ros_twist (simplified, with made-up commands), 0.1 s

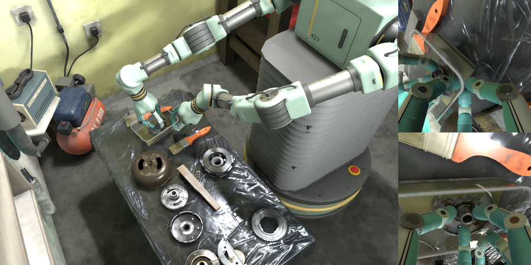R 575 -302 461, -23 21 -95, -92 26 28, 27, tips 0 -21 147, 19 11 146, -19 11 147. L 515 -254 462, 44 -42 -80, -83 16 -54, 5, tips 0 10 146, 11 -6 146, -8 -4 145. Camera 832 530 1454, -30 -55 -78, -86 50 -3

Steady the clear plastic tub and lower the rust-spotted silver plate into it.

right_twist: {linear: {x: 0.001, y: -0.008, z: 0.073}, angular: {x: 0.00, y: 0.00, z: 0.00}}
right_gripper: {position: 0.027}
right_thumb: {thumb_x: 0.000, thumb_y: 0.000, thumb_z: 0.000}
right_index: {index_x: 0.000, index_y: 0.000, index_z: 0.000}
right_middle: {middle_x: 0.000, middle_y: 0.000, middle_z: 0.000}
left_twist: {linear: {x: 0.000, y: 0.000, z: 0.000}, angular: {x: 0.00, y: 0.00, z: 0.00}}
left_gripper: {position: 0.011}
left_thumb: {thumb_x: 0.000, thumb_y: 0.056, thumb_z: 0.008}
left_index: {index_x: 0.044, index_y: -0.030, index_z: 0.006}
left_middle: {middle_x: -0.050, middle_y: -0.030, middle_z: 0.012}
